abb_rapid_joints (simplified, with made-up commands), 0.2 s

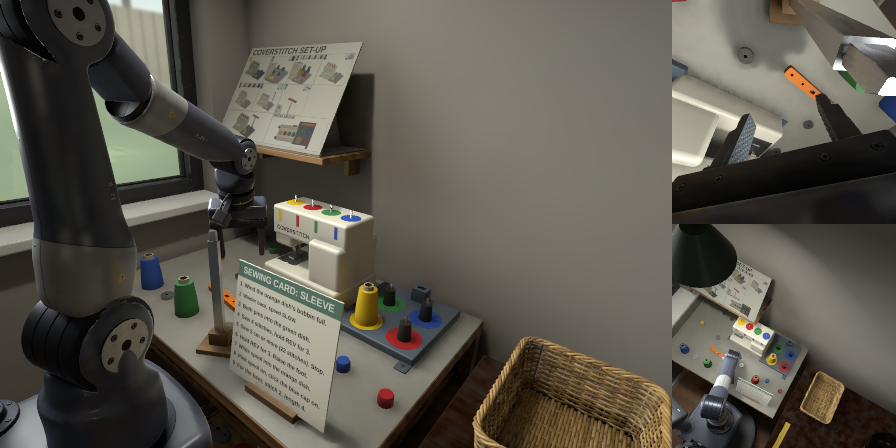R joints -17 8 109 9 51 -39, 392 132 189, 17 18 -97, -78 63 -2, 72. Torso joints 421. Base. Camera -62 -491 520, 73 59 -33, 64 -77 4
MoveAbsJ [-17.2,7.7,108.7,9.2,51.1,-39.1], v10, fine, tool0;
g_MoveTo 72.0;
Set_torso [421.4];
Set_base [0.0,0.0,0.0];

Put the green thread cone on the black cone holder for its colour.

MoveAbsJ [-25.3,7.2,109.5,9.0,51.3,-36.0], v300, fine, tool0;
